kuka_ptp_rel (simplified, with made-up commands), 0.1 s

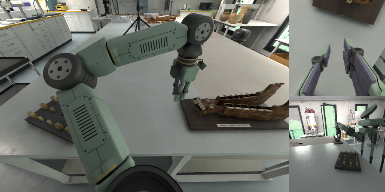R joints -41 113 65 112 58 102 -5, 584 -148 139, 0 -1 -100, -96 -27 0, 26. Torso joints 617. Base. Head -1 43. Camera 239 -1 451, 73 -1 -68, -1 -100 0

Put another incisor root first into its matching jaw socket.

PTP_REL {A1 -3.57, A2 -0.90, A3 -0.70, A4 0.53, A5 0.18, A6 0.78, A7 0.34}
